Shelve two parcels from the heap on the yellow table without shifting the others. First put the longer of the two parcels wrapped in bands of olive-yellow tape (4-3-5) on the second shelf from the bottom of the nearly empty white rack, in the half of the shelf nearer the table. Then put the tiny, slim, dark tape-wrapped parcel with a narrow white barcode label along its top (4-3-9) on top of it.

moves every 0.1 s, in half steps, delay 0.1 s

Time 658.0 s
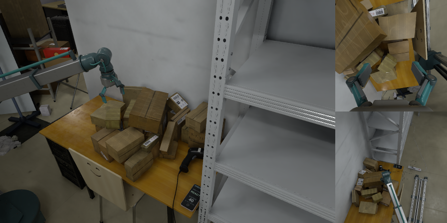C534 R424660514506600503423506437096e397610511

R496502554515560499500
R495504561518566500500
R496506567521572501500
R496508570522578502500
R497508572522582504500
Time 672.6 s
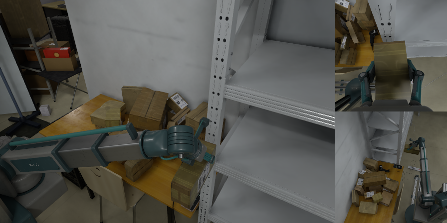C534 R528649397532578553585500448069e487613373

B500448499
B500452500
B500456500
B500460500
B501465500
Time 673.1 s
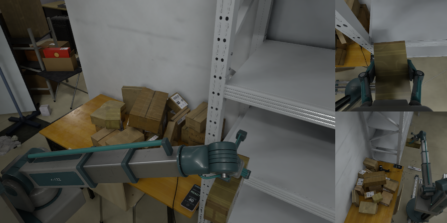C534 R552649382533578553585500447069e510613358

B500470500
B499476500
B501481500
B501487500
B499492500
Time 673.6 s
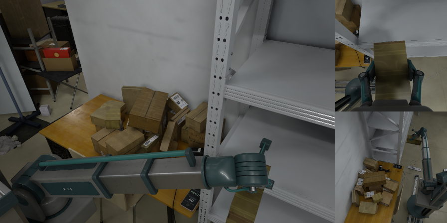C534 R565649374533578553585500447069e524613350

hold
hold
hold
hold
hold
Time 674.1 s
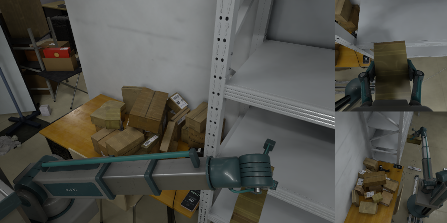C534 R567649373533578553585500447069e525613349

hold
R511498521502500499500
R522496543504500498500
R539496570505500497500
R548496588506500495500
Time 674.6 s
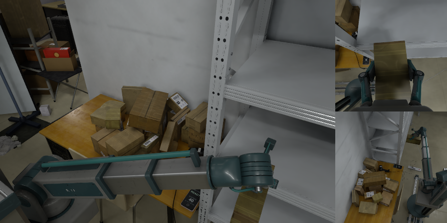C534 R568649376533578554585500447069e526613351

R554496596506500495500
R555496598508500494500
R556500595509500495500
R555504589507500496500
R551510582505500497500
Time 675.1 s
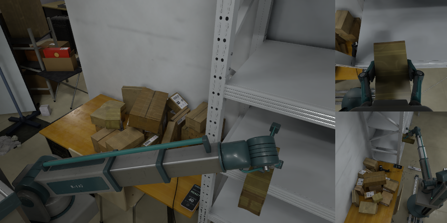C534 R579649396536573558585500447069e535615366

R545514574505500497500
R538518561
R531520551
R527522543
R522524538
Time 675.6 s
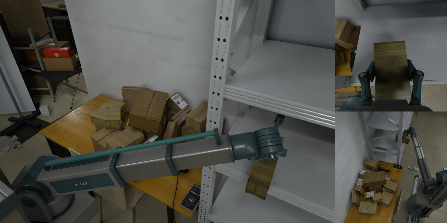C534 R589652411537570561585500448069e544619378

R520524535
R518522531
R520518530
R520516535
R523514535
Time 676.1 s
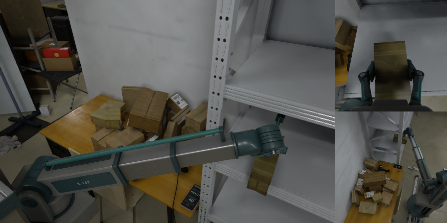C534 R594657419537572559585499447069e549623386

R523510535
R525506539
R527506543
R527504544
R528504546
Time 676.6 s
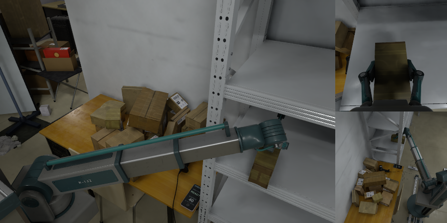C534 R599659427537572559585500447069e554624394

R528504546
R527504543
R523504535
R517504529
R510504520
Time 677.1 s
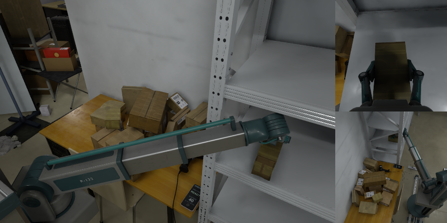C534 R604659435537572559585500447069e558624400

hold
hold
hold
R500498500498500501500
hold
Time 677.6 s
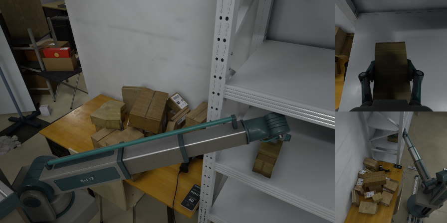C534 R605660437537572559585500447069e560625402

hold
R499498498500500500500
R499500498500500500527
hold
hold
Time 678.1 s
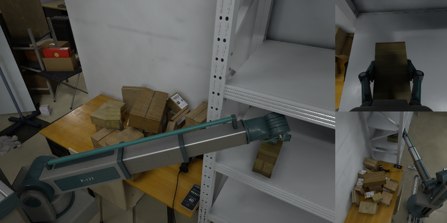C534 R605660437537572559585500447070e560624402

hold
hold
hold
hold
R492498488504500498500
R481498472505500497500
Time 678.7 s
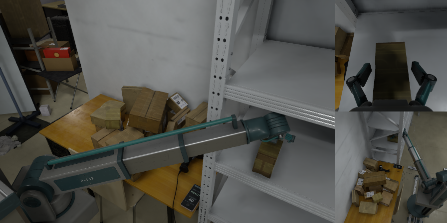C534 R605660437537572559585500447096e560624402

R469494449
R459490433
R452486424
R448482417
R444480414502500499500
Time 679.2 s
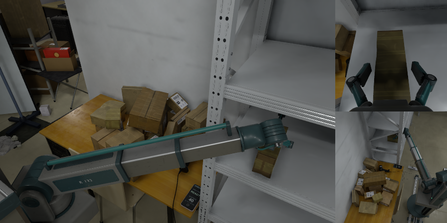C534 R597658425538570560585500447096e550624389

R442478409
R439480403505500497500
R434482399507498496500
R429488397509498495500
R426494401509500495480
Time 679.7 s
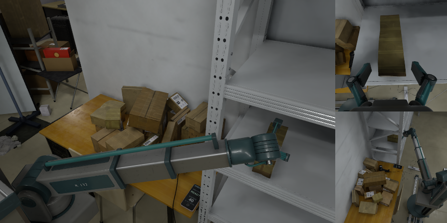C534 R584653404539567563585500448096e537622369

R422500414510500493500
R415506431510500493469
R422510453508500494500
R434512469507500496500
R457510482
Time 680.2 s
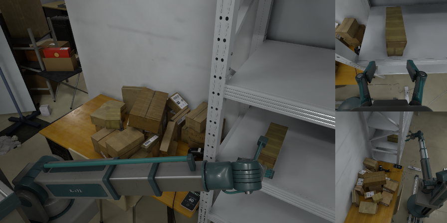C534 R569654389542562567585500448070e522626356

hold
R492502497
hold
hold
hold
B500501500
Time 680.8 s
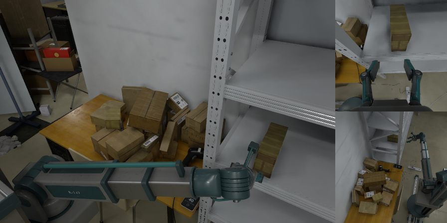C534 R563655387542560568585500448065e516628354

B500508500
B500518500
B500530500
B500541500
B500550500
